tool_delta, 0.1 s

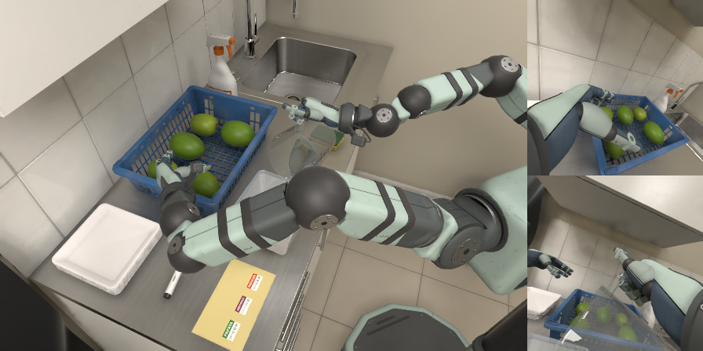R 46 538 623, -80 59 -12, -55 -64 53, 0, tips 54 80 67, 19 36 51, 4 37 47, -10 37 45. L -169 581 568, 38 34 86, 92 -2 -40, 81, tips 12 10 103, 18 -88 105, 3 -89 106, -11 -90 102. Camera 842, -1 74 67, 100 1 0

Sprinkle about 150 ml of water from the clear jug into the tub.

R500500499500500500500t500500500i501500498m500502498r500501499 L500500500t500500501i500498500m500500500r501501500
